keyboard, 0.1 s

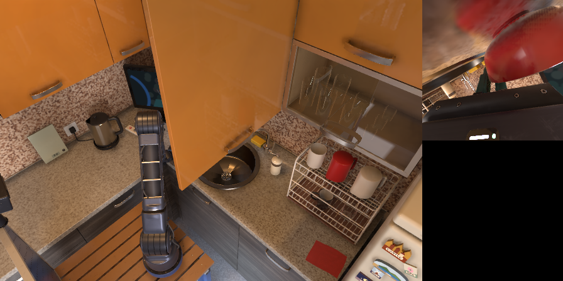R -204 1502 1335, 71 33 62, -54 -31 78, 10. Camera 1555, -3 73 68, 100 4 0

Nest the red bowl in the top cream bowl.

> r15 x10
